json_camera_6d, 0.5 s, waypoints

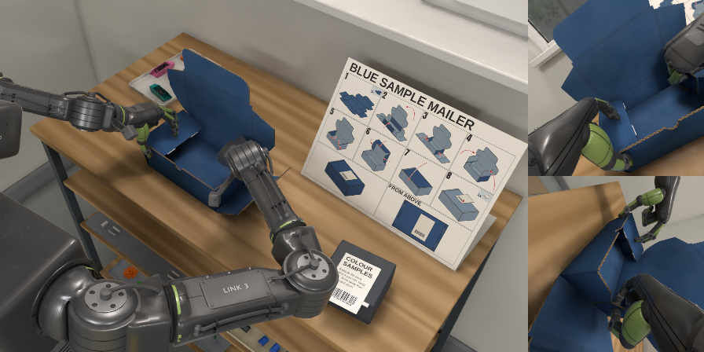R -44 -7 1313, 37 34 87, -69 -53 50, 0, tips 17 37 105, 20 52 107, 6 45 63, -10 43 56, -22 41 51. L -244 -85 1340, 24 58 78, -62 71 -34, 68, tips 15 -3 125, 24 -81 125, 9 -91 123, -10 -42 57, -22 -41 52. Base. Camera 999, 0 -68 -73
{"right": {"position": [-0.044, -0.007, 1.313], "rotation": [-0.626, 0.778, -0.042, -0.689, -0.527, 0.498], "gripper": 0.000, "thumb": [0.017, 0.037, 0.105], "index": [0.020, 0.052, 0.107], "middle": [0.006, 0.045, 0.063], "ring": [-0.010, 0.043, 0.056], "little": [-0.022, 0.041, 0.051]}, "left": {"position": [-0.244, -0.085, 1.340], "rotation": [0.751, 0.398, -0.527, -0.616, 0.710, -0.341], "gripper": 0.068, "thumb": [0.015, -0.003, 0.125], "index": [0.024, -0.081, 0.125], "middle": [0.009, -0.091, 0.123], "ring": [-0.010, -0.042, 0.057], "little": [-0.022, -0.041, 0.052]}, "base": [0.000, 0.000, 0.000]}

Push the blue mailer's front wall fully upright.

{"right": {"position": [-0.043, -0.014, 1.306], "rotation": [-0.645, 0.761, -0.068, -0.687, -0.538, 0.489], "gripper": 0.014, "thumb": [0.017, 0.026, 0.106], "index": [0.017, 0.067, 0.107], "middle": [0.006, 0.043, 0.071], "ring": [-0.010, 0.041, 0.064], "little": [-0.021, 0.039, 0.057]}, "left": {"position": [-0.246, -0.077, 1.348], "rotation": [0.758, 0.389, -0.523, -0.615, 0.693, -0.377], "gripper": 0.052, "thumb": [0.015, -0.009, 0.125], "index": [0.024, -0.079, 0.125], "middle": [0.007, -0.084, 0.125], "ring": [-0.010, -0.042, 0.059], "little": [-0.021, -0.041, 0.054]}, "base": [0.000, 0.000, 0.000]}
